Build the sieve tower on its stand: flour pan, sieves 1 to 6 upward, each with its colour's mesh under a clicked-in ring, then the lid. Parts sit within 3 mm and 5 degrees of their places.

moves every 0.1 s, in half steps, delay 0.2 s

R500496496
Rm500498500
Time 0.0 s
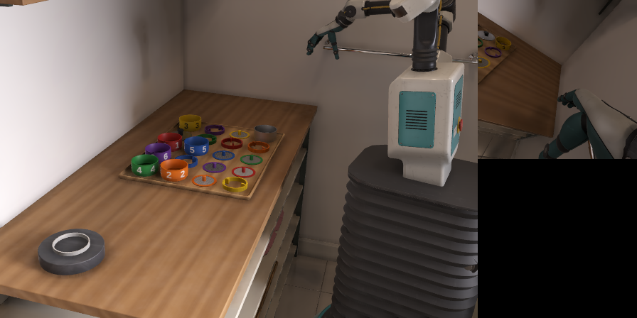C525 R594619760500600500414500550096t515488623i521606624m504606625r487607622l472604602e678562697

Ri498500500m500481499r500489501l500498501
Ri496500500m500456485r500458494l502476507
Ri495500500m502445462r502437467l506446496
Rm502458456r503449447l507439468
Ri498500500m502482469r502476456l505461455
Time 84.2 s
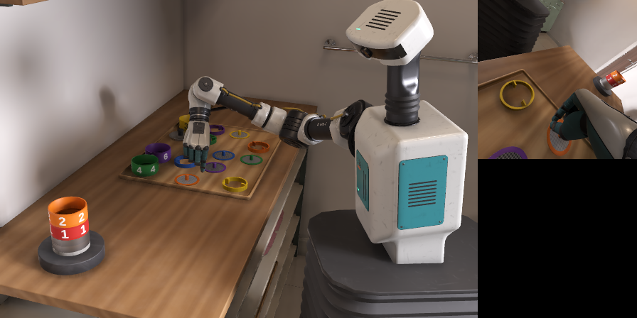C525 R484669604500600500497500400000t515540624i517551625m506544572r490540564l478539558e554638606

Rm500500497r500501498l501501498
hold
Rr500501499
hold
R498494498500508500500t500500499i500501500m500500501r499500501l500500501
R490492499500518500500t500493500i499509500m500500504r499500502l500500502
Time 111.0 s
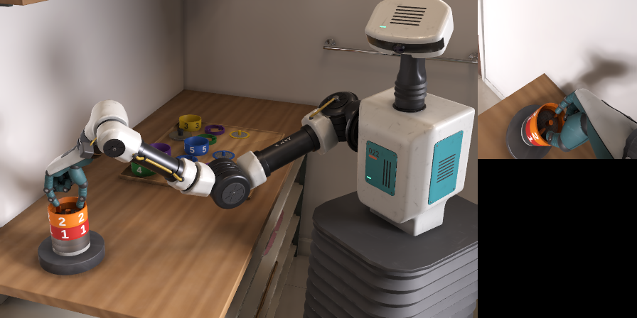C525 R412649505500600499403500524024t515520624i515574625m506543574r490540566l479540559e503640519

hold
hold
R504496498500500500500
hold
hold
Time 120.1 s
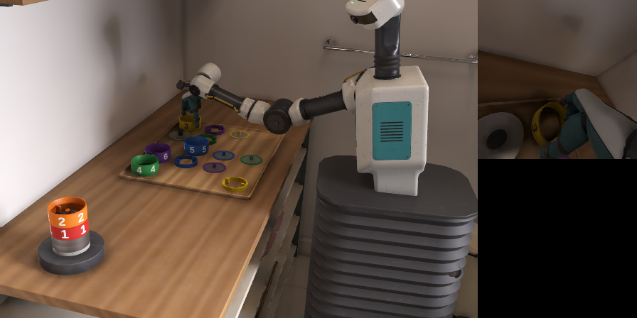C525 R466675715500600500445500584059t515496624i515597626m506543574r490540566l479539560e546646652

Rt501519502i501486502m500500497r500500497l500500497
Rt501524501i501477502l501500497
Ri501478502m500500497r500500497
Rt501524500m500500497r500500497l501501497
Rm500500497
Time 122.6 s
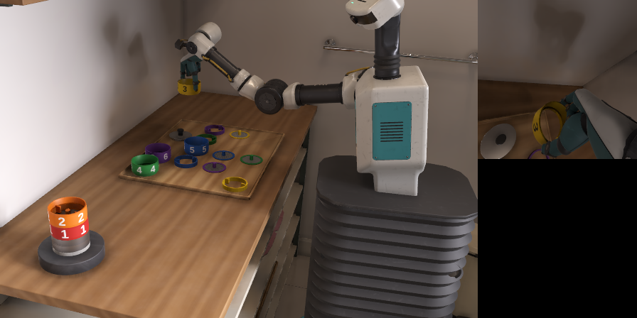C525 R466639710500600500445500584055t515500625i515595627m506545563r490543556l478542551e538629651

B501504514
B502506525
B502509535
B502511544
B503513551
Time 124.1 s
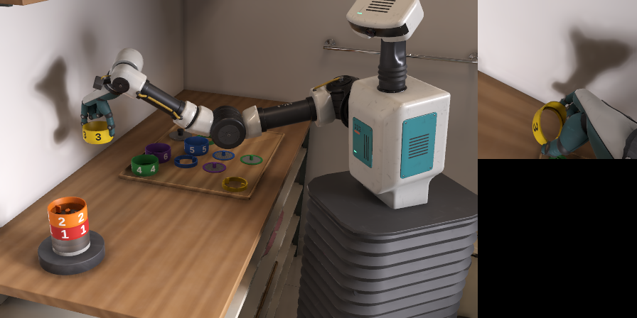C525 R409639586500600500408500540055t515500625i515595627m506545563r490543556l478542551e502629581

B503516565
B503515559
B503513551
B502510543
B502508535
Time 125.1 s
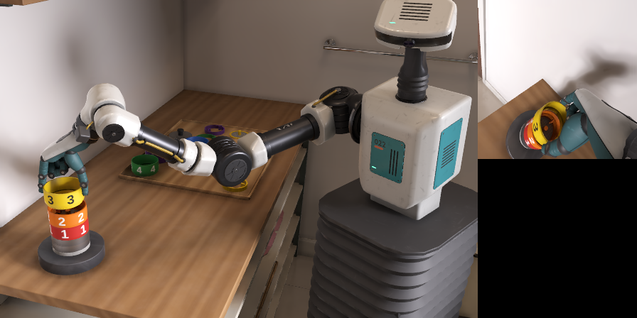C525 R412639503500600500400500506055t515500625i515595627m506545563r490543556l478542551e502629526

hold
hold
hold
hold
hold
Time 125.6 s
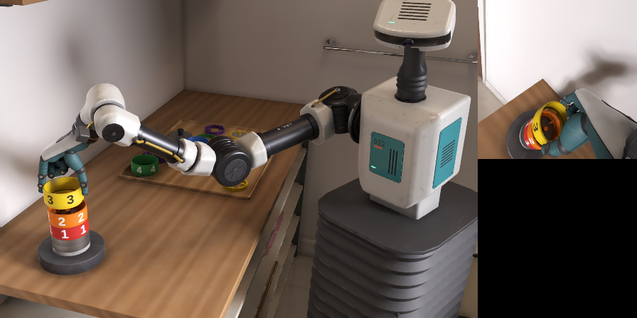C525 R412639503500600500400500506055t515500625i515595627m506545563r490543556l478542551e502629526

hold
R504496502
R503498504
R505506511
R506510515
R507508511502500502500
R505506505
R504506500
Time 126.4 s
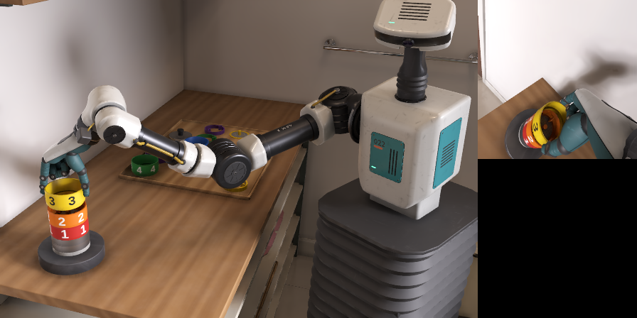C525 R412641505500600500400500506055t515500625i515595627m506545563r490543556l478542551e502633528

R502506500
R502508500t500524500i502480502
R502506500
R504502500
R504500500
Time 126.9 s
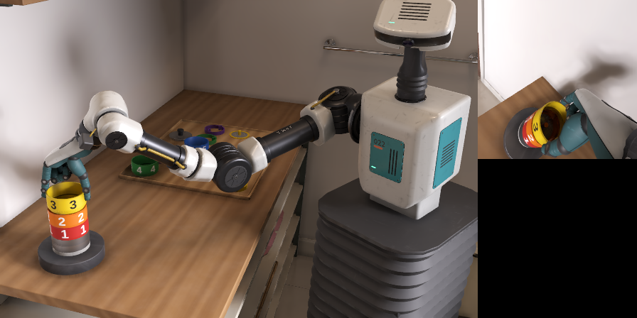C525 R412644505499600501400499506055t515500625i515595627m506545563r490543556l478542551e503634528

hold
hold
Rt501517501i500486502
R504494500t500505501i500496501
R504492500t500499500i500501500
R502490500t500497500i500502499
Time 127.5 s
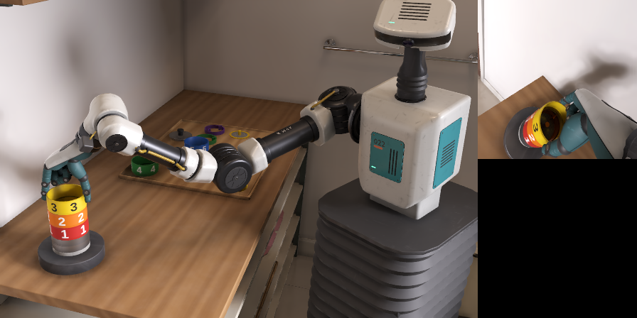C525 R412645505499600501400499506057t514499625i516596627m506545563r490543556l478542551e503635528

R502482500t500495500i500503499m500500501
R504472500t501491498i500506498m500499505r500499502l500499501
R506462501t501492498i499510497m500500506r500498506l500498505
R504456498i499511496m500500506r500498505l500499504
R502468498t500499500i499506498m500500505r500497505l501499506
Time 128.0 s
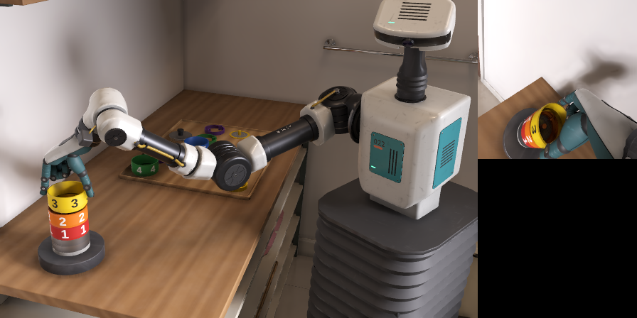C525 R412640506499600501400499506068t515488623i516599626m506545567r490542558l478540552e502632527

Rm500499505r500498503
R504498500r500499503l501499504
Rm500499502l500500502
hold
Rr500501501l500500501 B500500496
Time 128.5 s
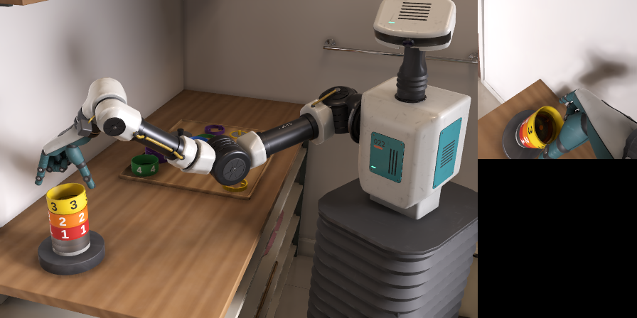C525 R412636505499600501400499506072t515487623i515605624m506544573r490539564l479539558e502629527

Rr500501501 B500501488
Rr500501501 B499502480
B499502472
Rr500500501 B499503463
B498504456
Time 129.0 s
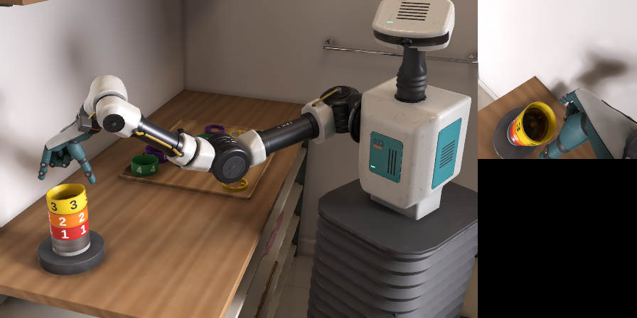C525 R411636516499600501401499512072t515487623i515605624m506543574r490540565l479539560e502629533

B498504449
B498505443
B498505438
B498506432
B498506428
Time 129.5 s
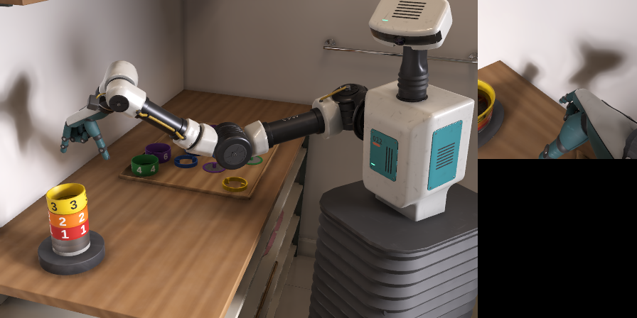C525 R414636556499600501405499532072t515487623i515605624m506543574r490540566l479539560e506629554

B498506425
B498507421
B497507419
B497507418
B498507419
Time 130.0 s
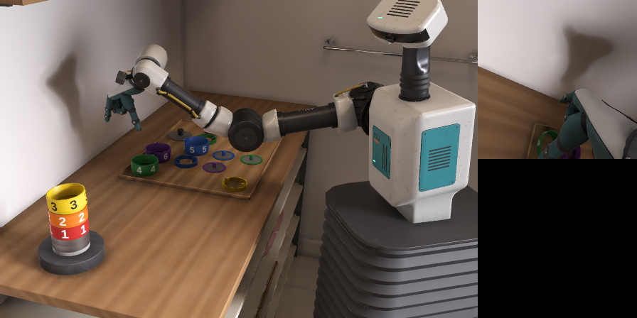C525 R431636611500600501418499558072t515487623i515605624m506543574r490540566l479539560e519629582

B498507420
B497506422
B497506423
R504494498 B498506427
B498506430
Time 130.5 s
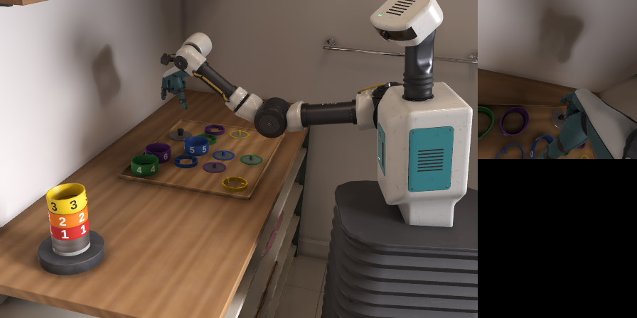C525 R465636660500600501439499580072t515487623i515605624m506543574r490540566l479539560e540629606

B498505437
B498505441
B499505449
B499504455
B499503462
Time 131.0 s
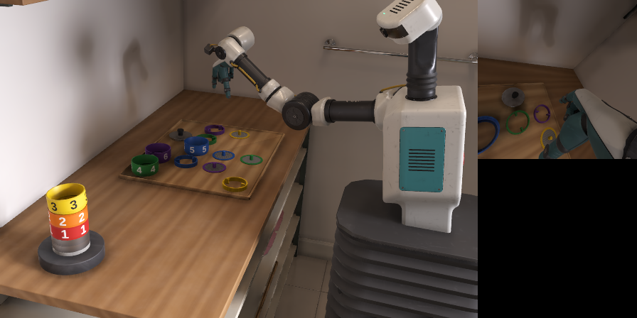C525 R501636690500600501460499592072t515487623i515605624m506543574r490540566l479539560e561629620

B499502470
B499502479
B499501487
hold
hold
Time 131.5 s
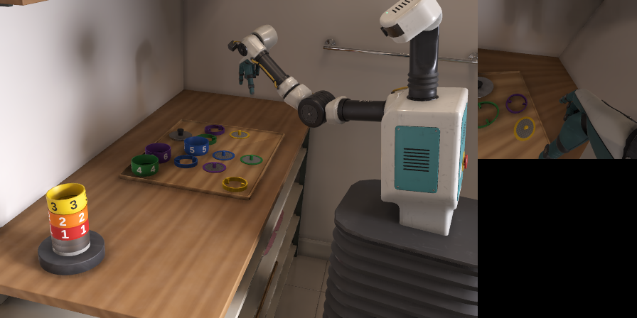C525 R518636700500600501469499595072t515487623i515605624m506543574r490540566l479539560e570629624

hold
R486510496t500512502i500489502 B500500500
R474526497i500488502
R476552497t500513501i500488501
R486574498t500510500
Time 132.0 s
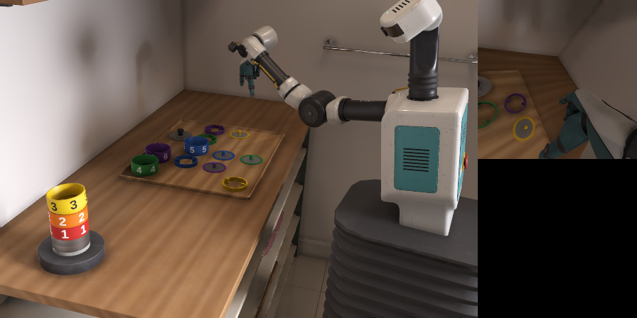C525 R516640700500600501470499595057t515496625i515594627m506543574r490540566l479539560e570629623

R494588497t500509500i500499498
R496586498500500502500t500510500i500495499
R496572498t500510500i500491500
R498554498t500509500i500490500
R500534496500500500500t500509500i500490500
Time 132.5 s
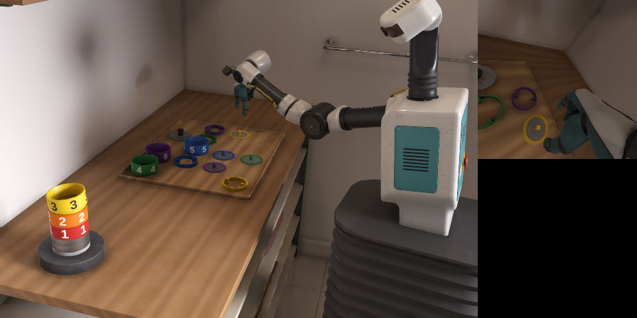C525 R513661700500600500470500595038t515511625i515585626m506543574r490540566l479539560e573639621

R500520496t500508500i500489500
R500510496t500508500i500488500
R500504496t500509500i500493500
R502498498t500504499i500494499
Rt500501499
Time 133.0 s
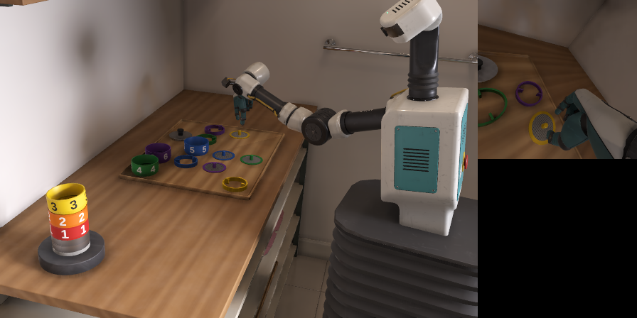C525 R513668700500600500470500595017t515524625i515569626m506543574r490540566l479539560e574642620

R502496498t501505498i501491498r500500499l500500499
Rt500502500i500499500r500501500l501500500
Rt501507499i501494499m500500499r500500499l500500499
Rt499499501i499503501m500500501r500500501l501500500
Rt500505499i500494499m500500499r500500499l500500499
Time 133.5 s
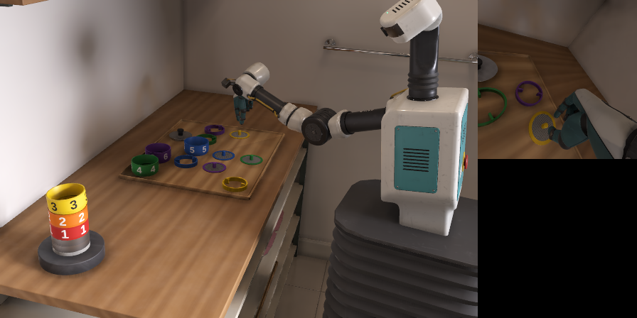C525 R513668700500600500470500595009t515529624i516563625m507543574r490540566l479539559e574642620

Rt499497501i499504501m500500501r500500501l500500501
R502496496
hold
hold
hold
R504514498
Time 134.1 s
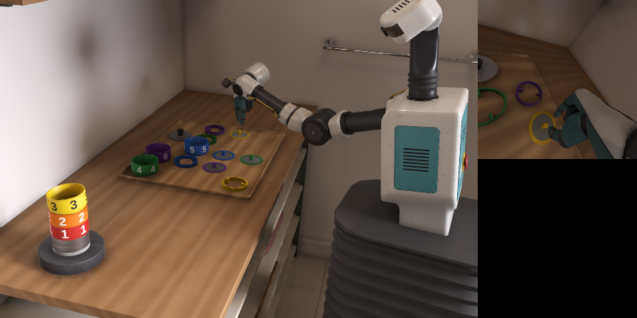C525 R513668700500600500470500595011t515528624i515565626m507543574r490540566l479539560e574642620

R504534498
R502542498
R500536496t500506500i500495500
R500526496500500500500
R502516496t500506500i500494500
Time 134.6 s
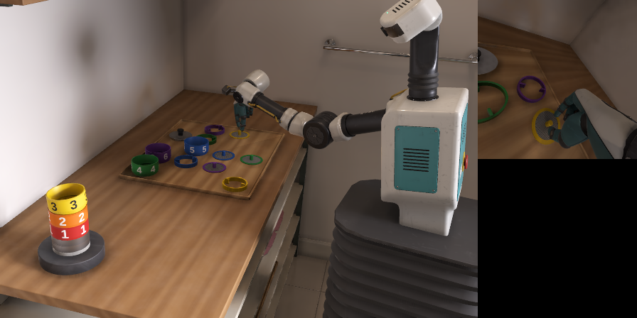C525 R513677701500600500470500595010t515529625i515565626m507543574r490540566l479539560e575645620

Rt501505500i501494500
R502500496t500505500i501494500
Rt500503500i500497500
Rt501505498i501494498m500500499r500500499l500500499
Rt501510496i502489495m500500497r500500497l501500497
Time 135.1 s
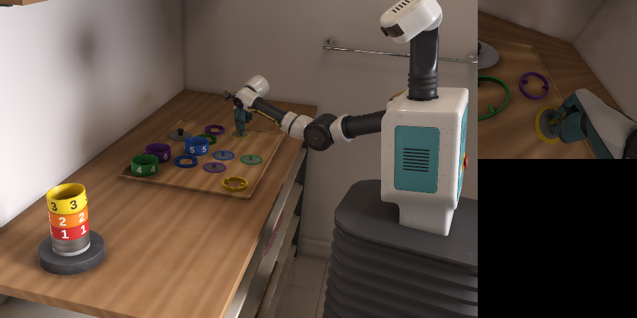C525 R514679700500600500470500595001t515535625i516559626m507543574r490540566l479539560e576646619

R500496498t502514495i503485494
R500486498m500500497r500500497
R502472496t501515495m500500497r500500497l501500497
R502456496m500500497r500500497
R502442498m500500497r500500497
R502438498t502514495m500500497r500500497l500500498
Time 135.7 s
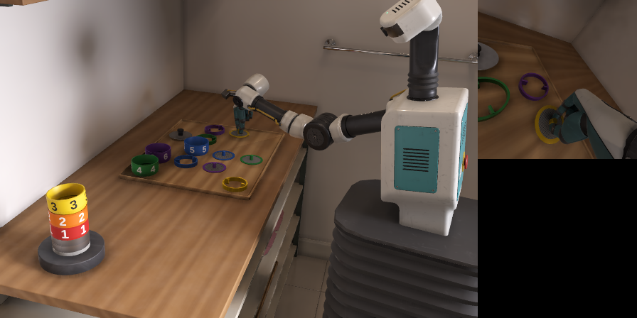C525 R514676700500600500470500595000t515536624i517557625m507544570r490540562l479539556e575645620

R500440496
R499428494m500500497r500501497l500500498
R497410490
R497404488502500500500m500500497l500501499
R498402486
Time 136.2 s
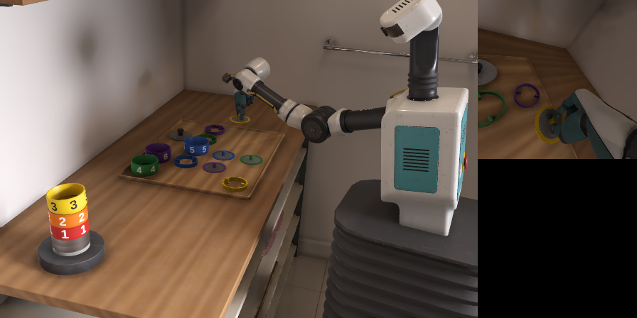C525 R513659700500600500470500595000t515536624i517557625m507544566r491540558l479539553e572637621

R496406481502500500500m500501498r499501499l500501499
R491410475
R486440466502500500500
R485468462r500502499l500501499
R488490468
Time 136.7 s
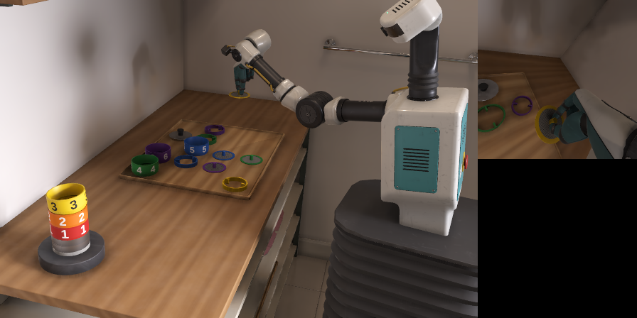C525 R511635696500600502470498595000t515536624i517557625m507545563r490541557l479540552e567626620

R494496481
hold
hold
hold
B500501502
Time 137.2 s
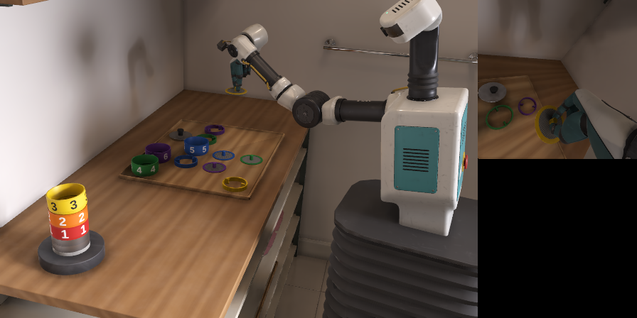C525 R509634691500600502470498595000t515536624i517557625m507545563r490543556l478541551e565627618

B501502509
Rt503514496 B501504519
B502507530
B502509539
B503511548
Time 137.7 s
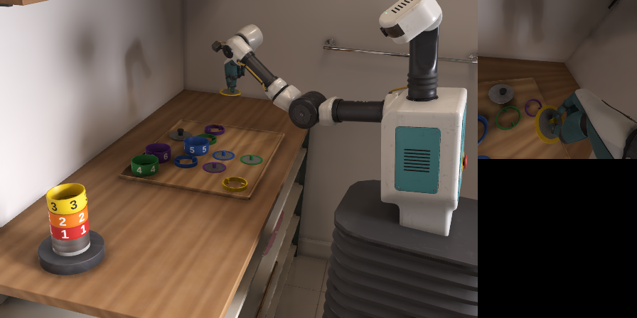C525 R499634683499600502465498594000t516536624i517557625m507545563r490543556l478541551e559627613

B503513556
B503514563
B503516570
B503517574
B504518576
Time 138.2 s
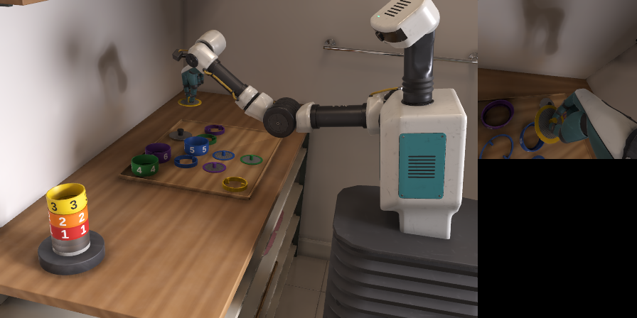C525 R467634652499600502447498585000t516536624i517557625m507545563r490543556l478541551e542627597

B504518578
B504518580
B503518579
B503517576
R504496498500500502500 B504516573
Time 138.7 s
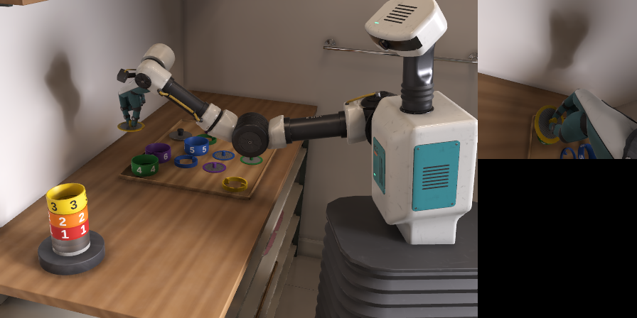C525 R427634586499600502423498564000t516536624i517557625m507545563r490543556l478541551e515627555

B504516569
B503515562
B502513555
B502510547
B502508539
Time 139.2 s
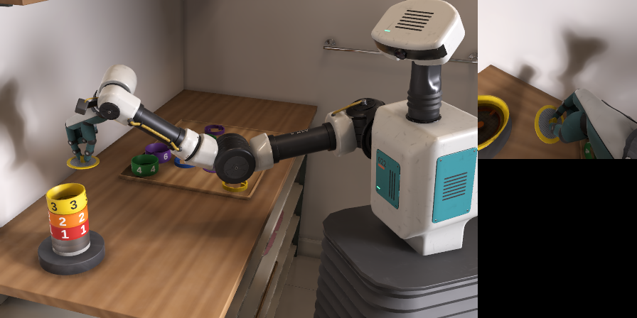C525 R413634528498600501409498542000t516536624i517557625m507545563r490543556l478541551e505628521

B502506529
B502505520
B501502509
hold
hold
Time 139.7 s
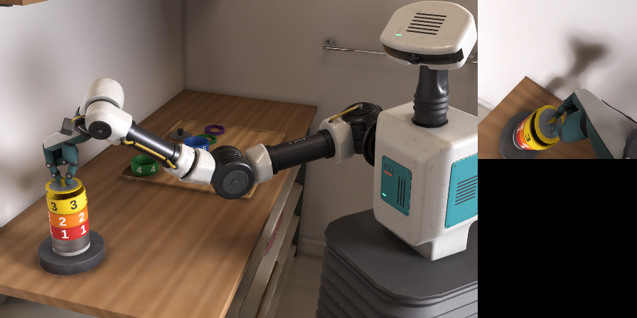C525 R412634505498600501406498533000t516536624i517557625m507545563r490543556l478541551e504628507

hold
hold
hold
hold
hold
